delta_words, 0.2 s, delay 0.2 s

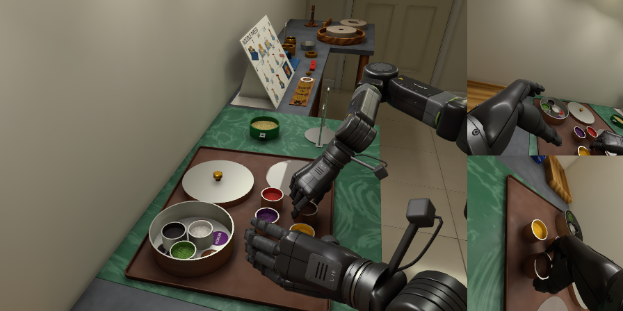R 172 632 732, -16 97 20, -78 0 -62, 39, tips 15 10 124, 15 84 125, 6 43 74, -10 40 66, -21 39 60. L 84 416 423, -9 50 86, 97 24 -4, 96, tips 15 12 123, 21 -106 124, 4 -106 125, -13 -107 122, -28 -104 102. Camera 676, -1 54 84, 100 1 0

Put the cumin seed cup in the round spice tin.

R up 5 close 21t504542489i505459488m500500497r500500498l501500497 L tipaway 0
